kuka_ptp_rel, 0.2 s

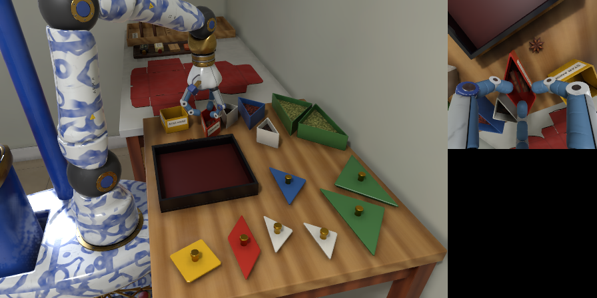R joints -32 0 3 112 0 67 -86, 349 204 918, 1 1 -100, -51 86 0, 34, tips 0 -25 133, 21 13 133, -22 12 133. Torso joints 364. Base. Camera 208 -649 1384, 18 81 -56, 97 -23 -2

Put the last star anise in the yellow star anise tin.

PTP_REL {A1 -0.12, A2 -6.23, A3 -0.05, A4 7.32, A5 0.58, A6 -1.01, A7 -7.72}
GRIP(34.2)
